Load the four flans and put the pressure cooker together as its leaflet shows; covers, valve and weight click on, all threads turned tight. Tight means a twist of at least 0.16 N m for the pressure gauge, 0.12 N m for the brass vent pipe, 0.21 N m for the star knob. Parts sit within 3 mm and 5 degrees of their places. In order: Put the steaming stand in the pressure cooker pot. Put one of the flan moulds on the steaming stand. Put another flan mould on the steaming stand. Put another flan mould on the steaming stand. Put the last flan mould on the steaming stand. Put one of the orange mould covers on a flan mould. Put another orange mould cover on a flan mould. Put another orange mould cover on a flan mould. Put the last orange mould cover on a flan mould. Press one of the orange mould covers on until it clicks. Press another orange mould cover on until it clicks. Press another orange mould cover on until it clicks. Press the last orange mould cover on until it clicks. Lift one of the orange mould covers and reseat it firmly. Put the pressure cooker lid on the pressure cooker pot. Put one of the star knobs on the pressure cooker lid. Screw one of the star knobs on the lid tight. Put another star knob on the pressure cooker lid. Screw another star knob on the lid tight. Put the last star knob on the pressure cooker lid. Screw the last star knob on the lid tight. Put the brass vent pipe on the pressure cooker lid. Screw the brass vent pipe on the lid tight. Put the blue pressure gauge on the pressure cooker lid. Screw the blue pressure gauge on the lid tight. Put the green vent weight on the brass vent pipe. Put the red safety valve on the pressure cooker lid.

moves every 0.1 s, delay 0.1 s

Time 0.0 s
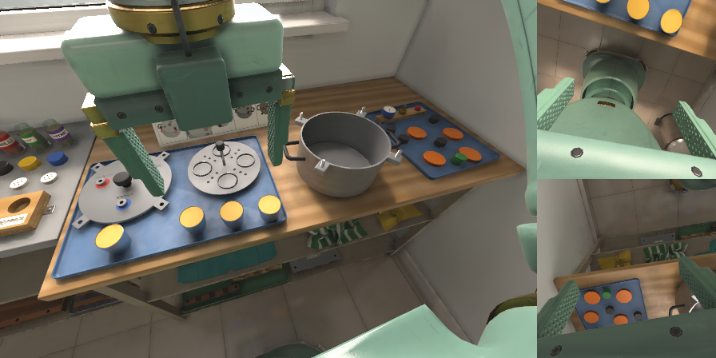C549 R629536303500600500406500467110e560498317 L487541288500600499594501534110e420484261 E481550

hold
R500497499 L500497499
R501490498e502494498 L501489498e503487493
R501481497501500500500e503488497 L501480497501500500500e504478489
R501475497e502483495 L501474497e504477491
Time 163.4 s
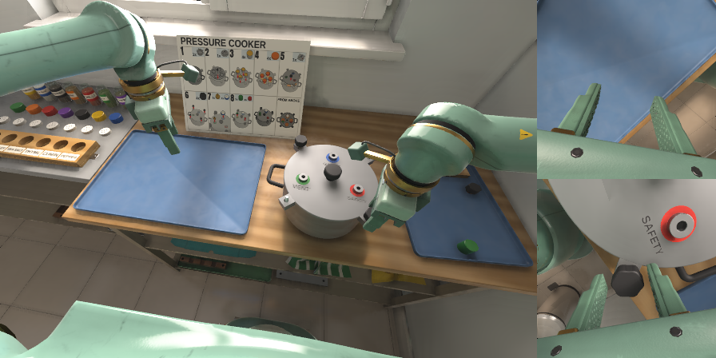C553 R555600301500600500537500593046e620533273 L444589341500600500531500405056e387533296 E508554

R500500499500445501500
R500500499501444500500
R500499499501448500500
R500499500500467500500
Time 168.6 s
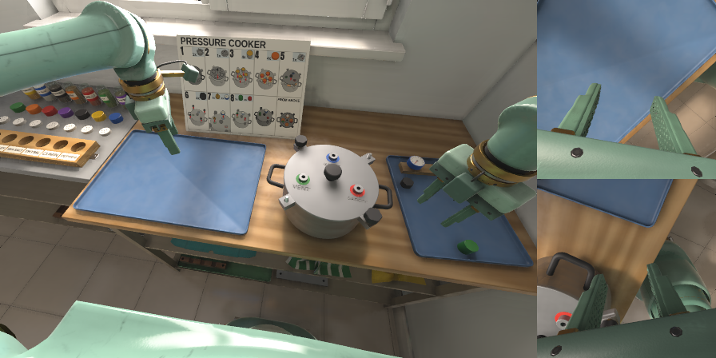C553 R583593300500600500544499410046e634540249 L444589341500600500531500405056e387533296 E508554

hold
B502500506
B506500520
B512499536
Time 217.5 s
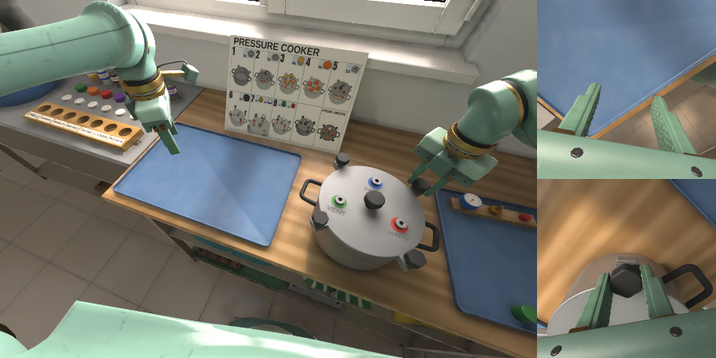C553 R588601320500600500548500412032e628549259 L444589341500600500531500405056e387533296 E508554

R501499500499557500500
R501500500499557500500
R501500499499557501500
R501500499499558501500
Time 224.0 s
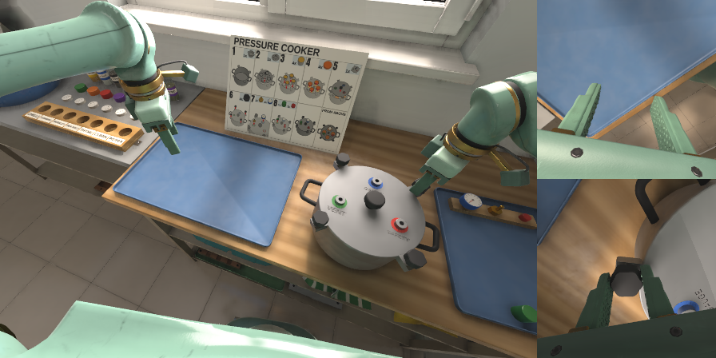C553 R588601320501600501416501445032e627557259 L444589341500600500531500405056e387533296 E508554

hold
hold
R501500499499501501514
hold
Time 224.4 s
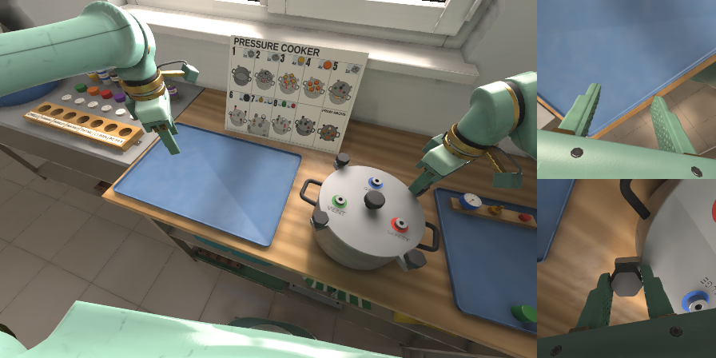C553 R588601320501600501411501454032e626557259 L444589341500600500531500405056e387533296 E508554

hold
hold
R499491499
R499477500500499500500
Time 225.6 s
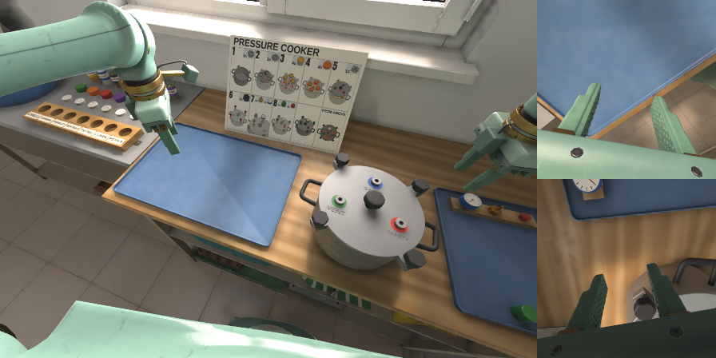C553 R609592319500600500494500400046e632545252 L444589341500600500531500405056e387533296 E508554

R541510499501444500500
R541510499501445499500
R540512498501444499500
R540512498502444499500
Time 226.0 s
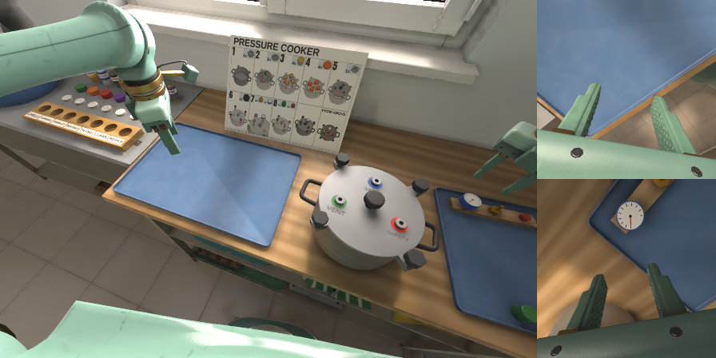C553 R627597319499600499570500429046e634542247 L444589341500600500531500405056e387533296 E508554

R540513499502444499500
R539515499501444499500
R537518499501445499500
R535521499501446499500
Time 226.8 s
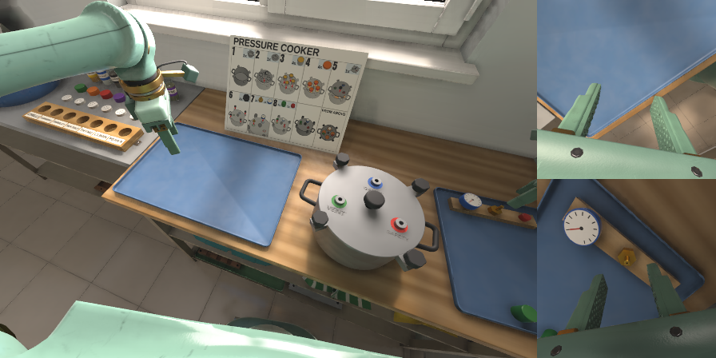C553 R654612318500600500578500563046e633544249 L444589341500600500531500405056e387533296 E508554

R500501500500498500500
hold
hold
R498510500500498500495
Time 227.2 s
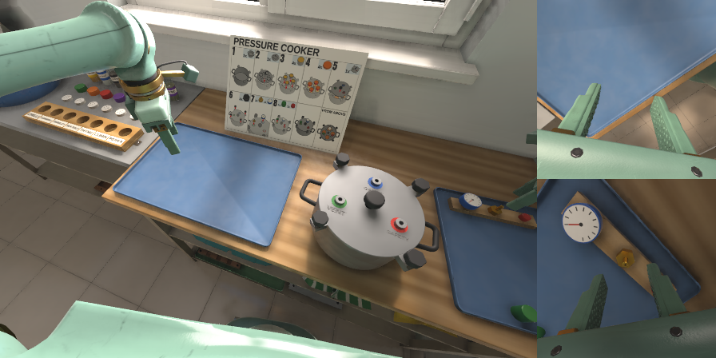C553 R654613318500600500575500566046e633545250 L444589341500600500531500405056e387533296 E508554

R498520500500495500500
R499523500500496500500
R500523499500498500500
R499520499
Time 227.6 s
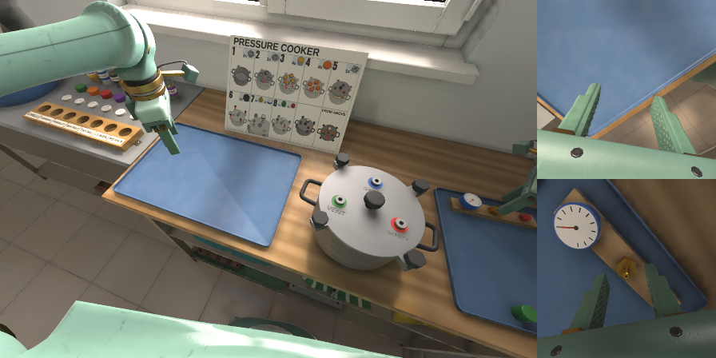C553 R654621318500600500571501570041e632548251 L444589341500600500531500405056e387533296 E508554

R500516500
R500509500
hold
hold
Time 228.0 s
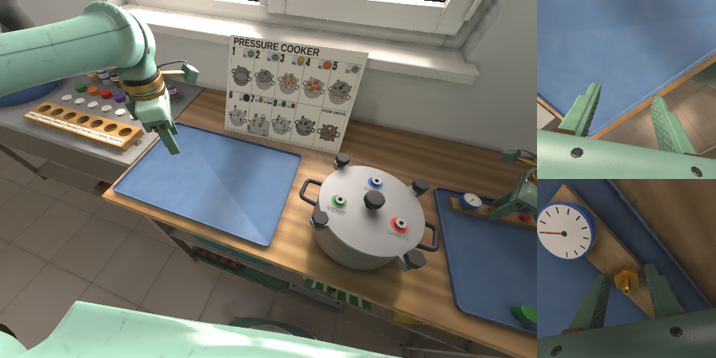C553 R654627318500600500571501570041e631551253 L444589341500600500531500405056e387533296 E508554

hold
R500500500500500500460
hold
hold
hold
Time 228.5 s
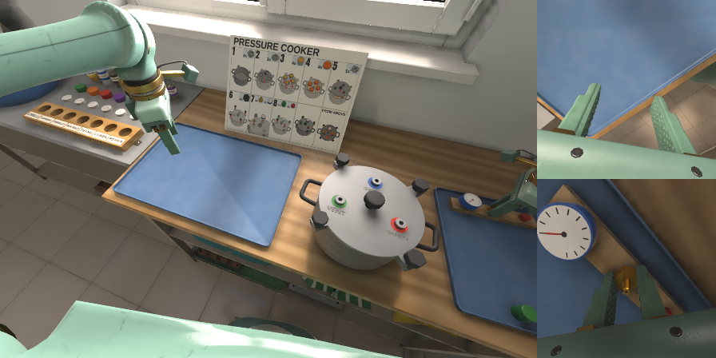C553 R654627318500600500571500570023e631551253 L444589341500600500531500405056e387533296 E508554

R500490499
R500474499500498500500
R494459499501489500500
R484448499501475500500
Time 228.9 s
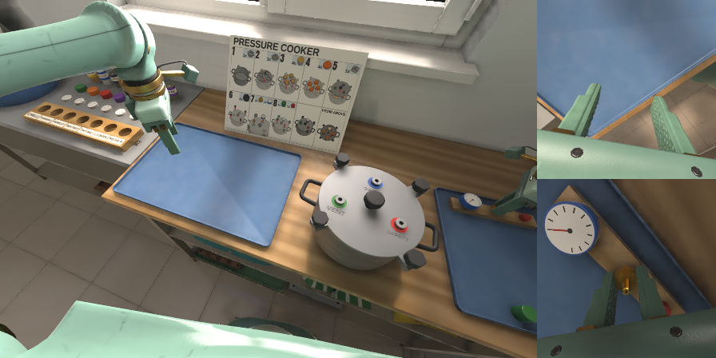C553 R654622318500600500570500571023e632549251 L444589341500600500531500405056e387533296 E508554

R471449498500466500500
R457455498499462500500
R446465497499461500500
R441474497499461500500
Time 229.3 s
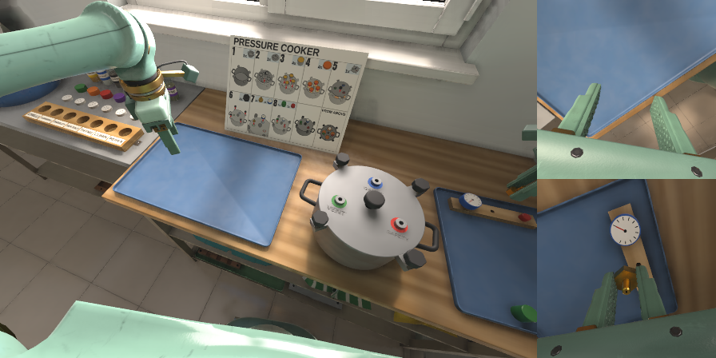C553 R642602318500600501532499595022e635540245 L444589341500600500531500405056e387533297 E508554

R439480497500461500500
R437484497500461501500
R436487497499461501500
R435488497499461501500
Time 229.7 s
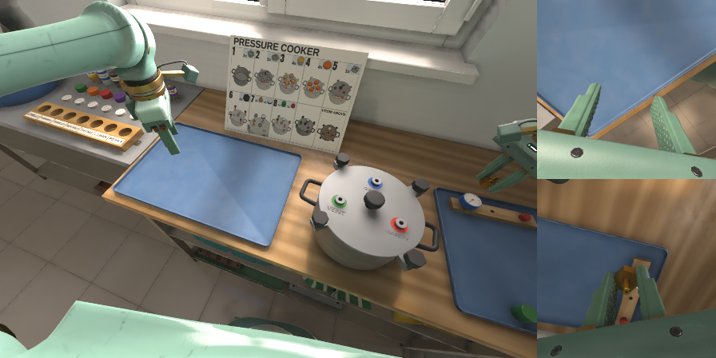C553 R616593317501600501475499597022e635537246 L444589341500600500531500405056e387533297 E508554

R435488496499461500500
R435488497500461500500
R436488497500462501500
R436488497500461501500
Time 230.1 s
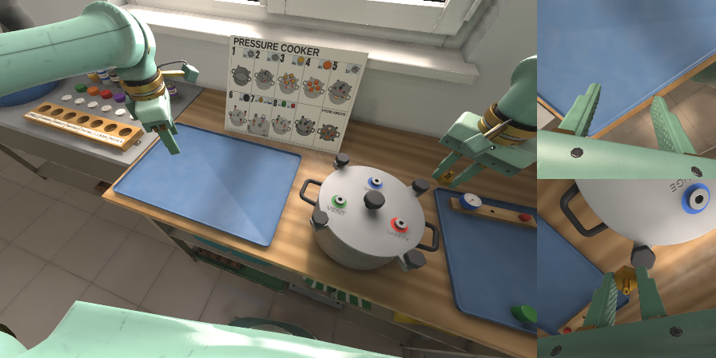C553 R588587316501600500426500567022e631535257 L444589341500600500531500405056e387533296 E508554

R435490497500461501500
R435493496500461501500
R436499496500462501500
R438507497500463501500
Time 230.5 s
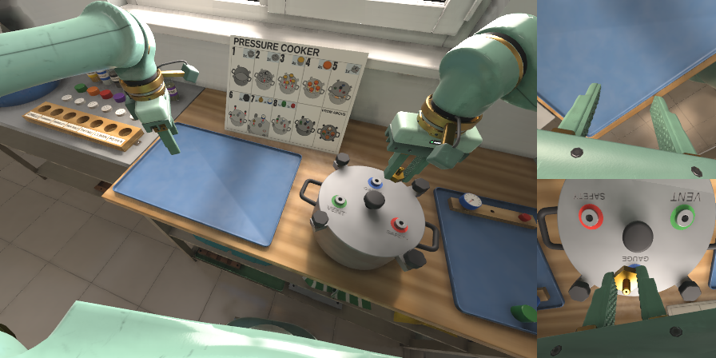C553 R561583314500600500401500515022e620532273 L444589341500600500531500405056e387533296 E508554

R451516498500467501500
R472522498500475501500
R488520498500484501500
R496510499
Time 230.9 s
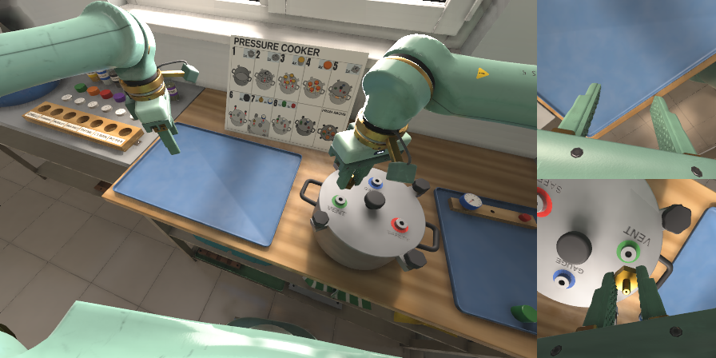C553 R541589314500600500405500468022e608533285 L444589341500600500531500405056e387533296 E508554

hold
hold
hold
R503507496
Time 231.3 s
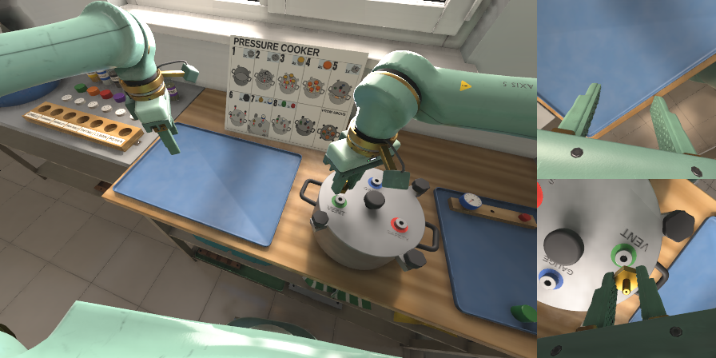C553 R540592314500600500407500462023e607534286 L444589341500600500531500405056e387533296 E508554

R504514493
R503513495
R501508498
R500507499
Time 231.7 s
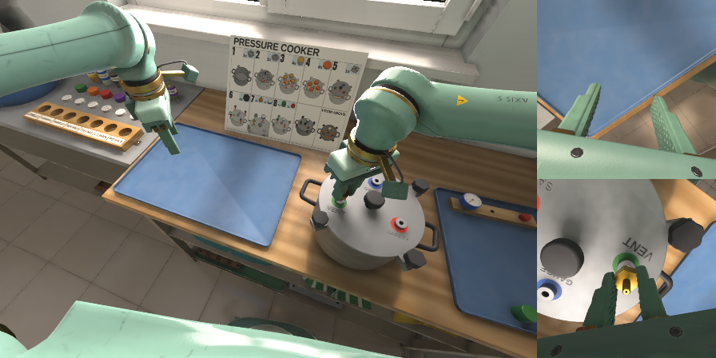C553 R541597312500600500407500462023e608537285 L444589341500600500531500405056e387533296 E508554

R500506499
hold
hold
R500502500500524500500
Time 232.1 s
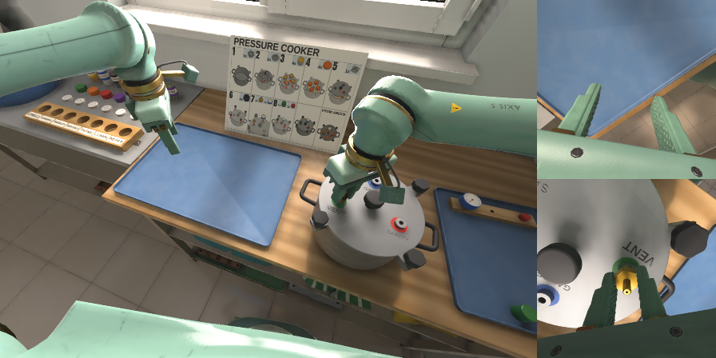C553 R541599312500600500407500462023e608538285 L444589341500600500531500405056e387533297 E508554

R500502500500547500500
R500502501499556500500
R500501501499558500500
R500501501499558500500e500518498
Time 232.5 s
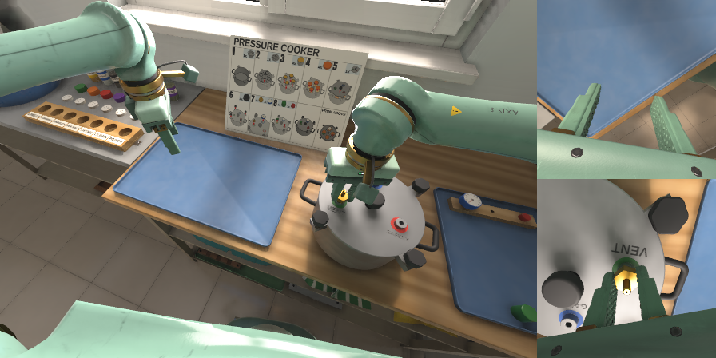C553 R541599312500600500401500517023e608541285 L444589341500600500531500405056e387533297 E508554

R501501501499558500500
R501501501499557500500
R501501501500558500500
R501501501499558500500e497519498
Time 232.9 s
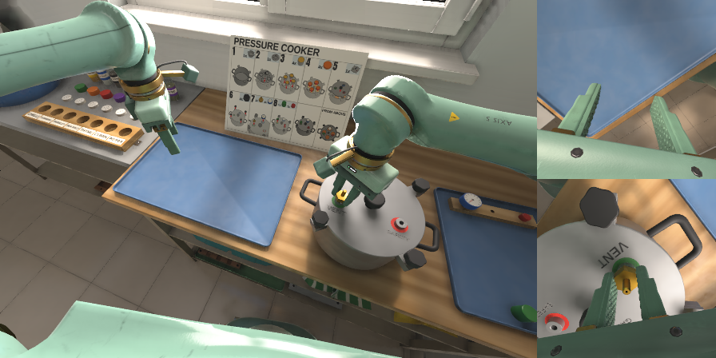C553 R541599312500600500448500586022e608548284 L444589341500600500531500405056e387533297 E508554

R501501501499558500500
R501501501499558500500
R501501501499558500500e497510498
R501501501499558500500e499503499
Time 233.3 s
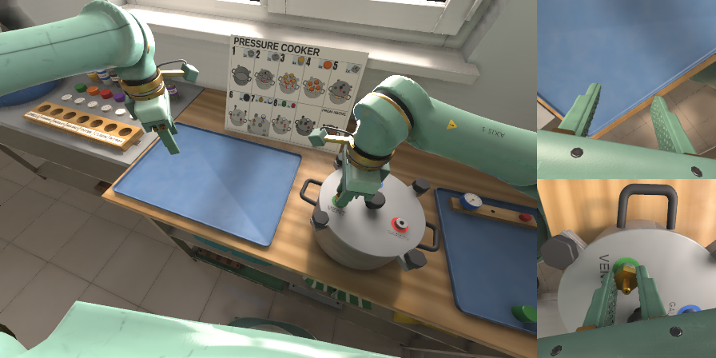C553 R541598312500600500530500595022e607554283 L444589341500600500531500405056e387533296 E508554

R501501500499558500500e499501500
R501500500498558500500e500501500
R501500500498558500500e500500500
R501500500498557500500e499501500
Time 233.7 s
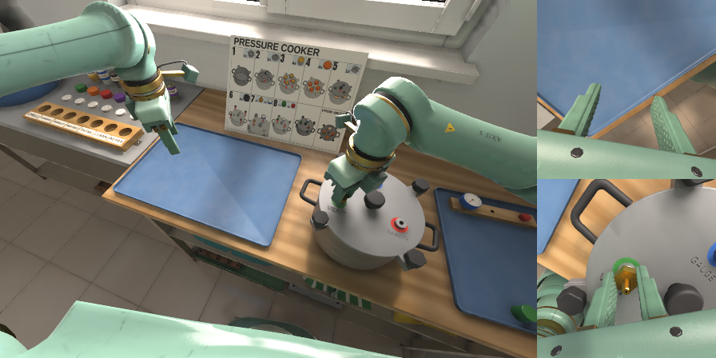C553 R541599312500600501592500538023e606556283 L444589341500600500531500405056e387533296 E508554

R501500500499557500500e500501500
R501500500499558500500e500500500
R501500500498558500500e500499500
R501500500498559500500e500499500
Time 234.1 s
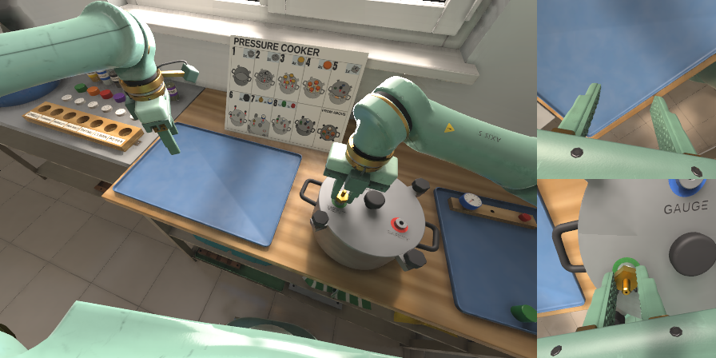C553 R541599312500600501590500457022e606556283 L444589341500600500531500405056e387533296 E508554

R501500500499558500500e500501500
R501500500499557500500e500501500
R501500500499557500500e500499500
R501500500499558500500e500498500
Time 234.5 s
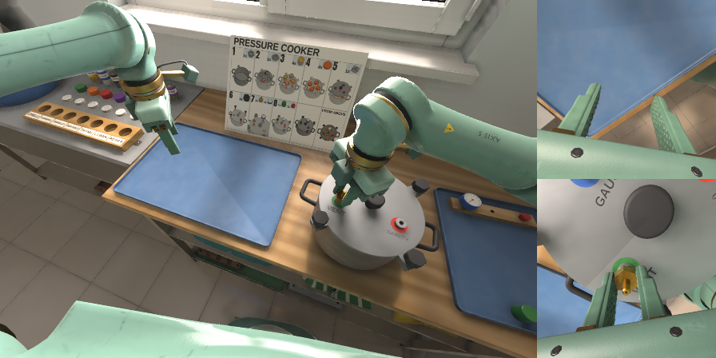C553 R541599312500600501525501403022e606556283 L444589341500600500531500405056e387533297 E508554

R501500500499558500500
R501500501498557500500
R501499501498554501500
R501499501499534501500
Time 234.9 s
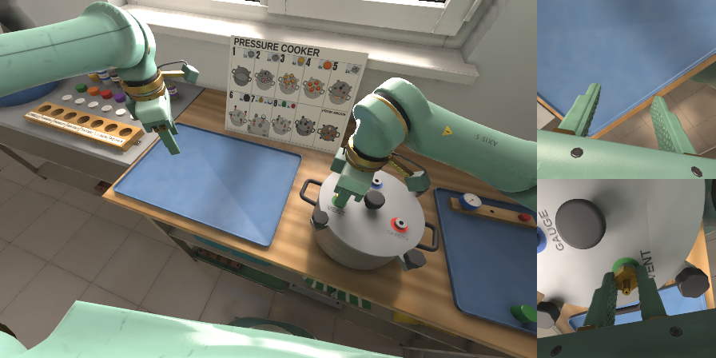C553 R541599312500600500443501418023e605559283 L444589341500600500531500405056e387533297 E508554

hold
hold
hold
R501500501500494500518
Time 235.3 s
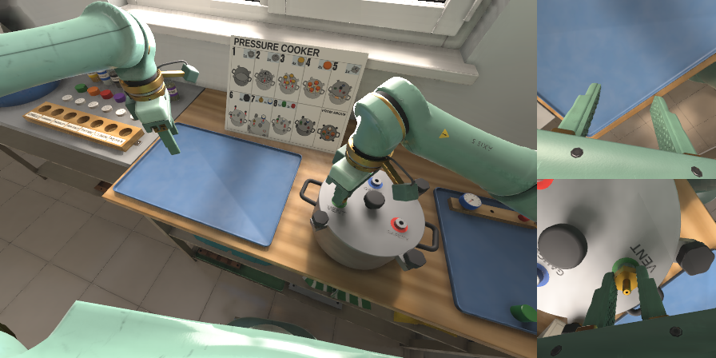C553 R541599312500600500422500438022e605561282 L444589341500600500531500405056e387533297 E508554

R501500501500485500500
R500499500500467501500
R499499499500451501500
R500499499501443500500
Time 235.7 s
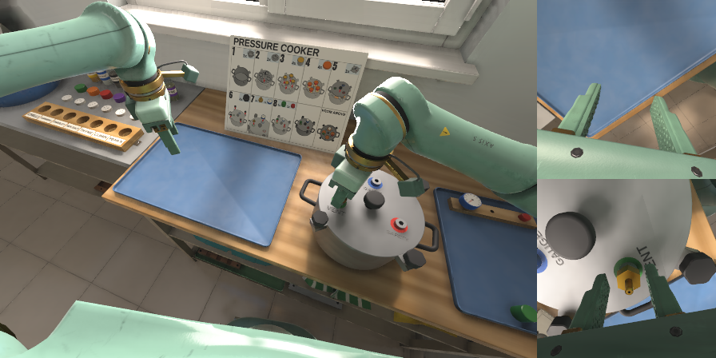C553 R541599312500600500440500420040e605559282 L444589341500600500531500405056e387533296 E508554

R500499499501442500500
R500499500501442500500
R500499500501442500500
R500499499500442501500
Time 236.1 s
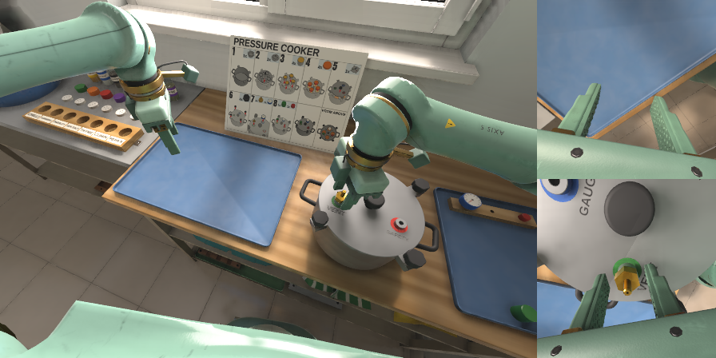C553 R541599312500600500523500403040e607551284 L444589341500600500531500405056e387533296 E508554

R500499499500442501500
R500499500501442500500
R500499500501441500500
R499499499501441501500
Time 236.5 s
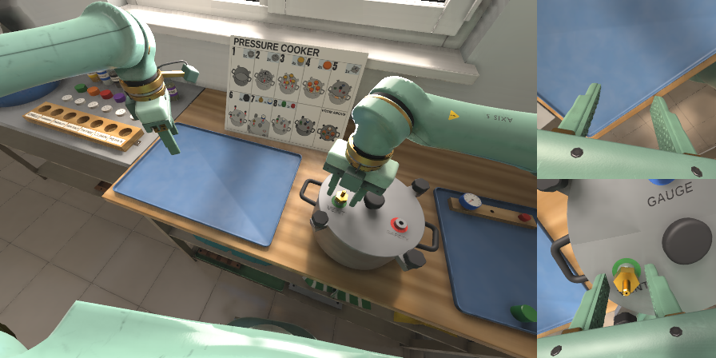C553 R541599312500600500589500455040e608544285 L444589341500600500531500405056e387533296 E508554

R499499499501442501500
R500499499501443500500
R500500500501441500500
R500500500501442501500
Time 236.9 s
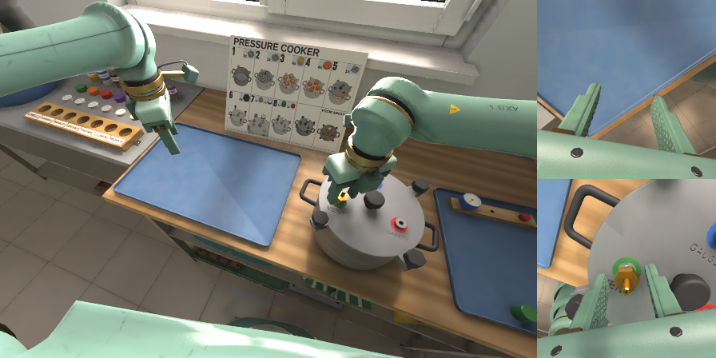C553 R541599312500600500591500541040e608537285 L444589341500600500531500405056e387533297 E508554

R500499499501442501500
R500499499501442500500
R500499499501442500500
R500499500500442500500
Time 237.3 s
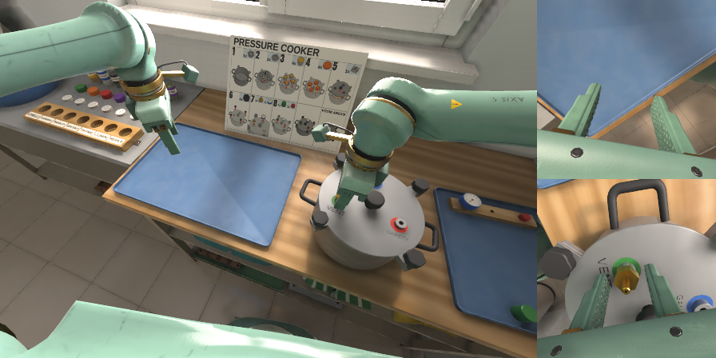C553 R541599312500600500527500596040e607531286 L444589341500600500531500405056e387533297 E508554

R500500499500442500500
R500500499501441500500
R500499499501441501500
R500499500501441501500
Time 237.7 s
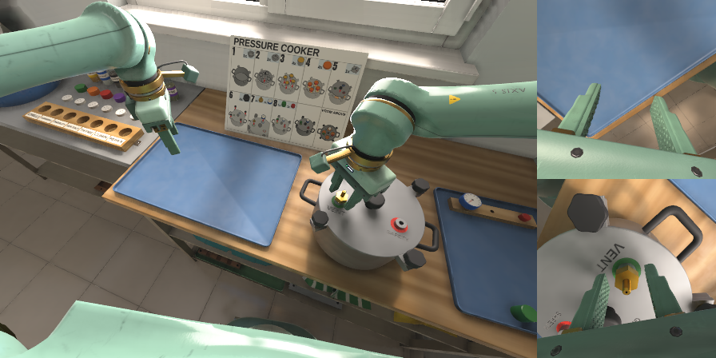C553 R541599312500600500443500582040e606526286 L444589341500600500531500405056e387533296 E508554

R500499500501442500500
R500499500501441500500
R500499499500442500500
R500500499501442500500
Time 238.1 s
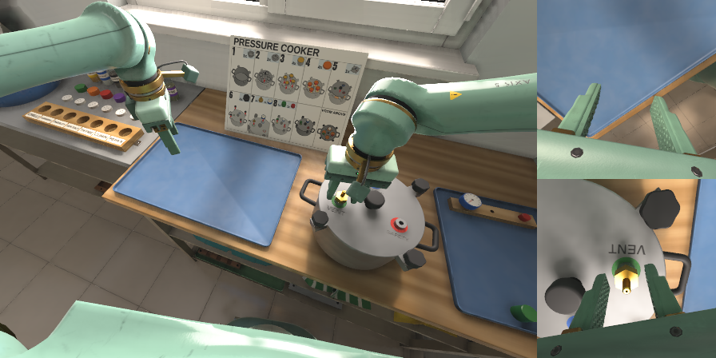C553 R541599312500600500400500508040e605522286 L444589341500600500531500405056e387533296 E508554

R499500500501446500500
R500500499500466500500
R500499499500487500500
hold
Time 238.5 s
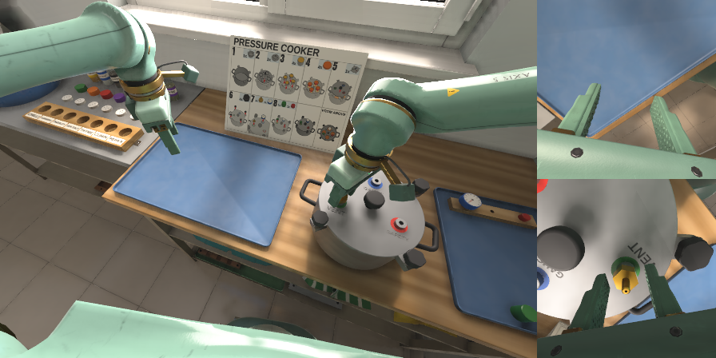C553 R541599312500600500420500440040e603518286 L444589341500600500531500405056e387533296 E508554

hold
R500500500500507500460
R500500500500516500500
R500499500499532500500
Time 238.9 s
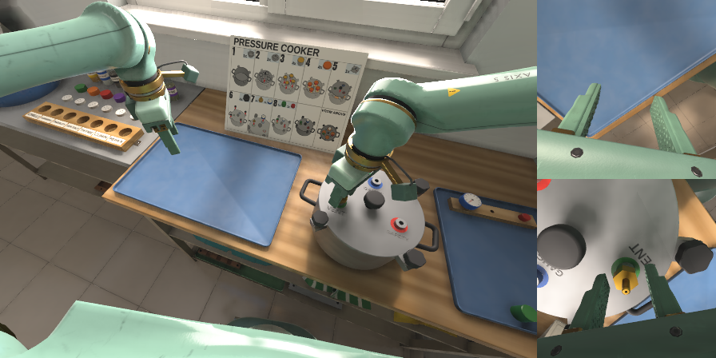C553 R541599312500600500419500441040e604519286 L444589341500600500531500405056e387533297 E508554

R500499499499547500500
R500499499499554500500
R500499499499556500500
R500499499499557500500
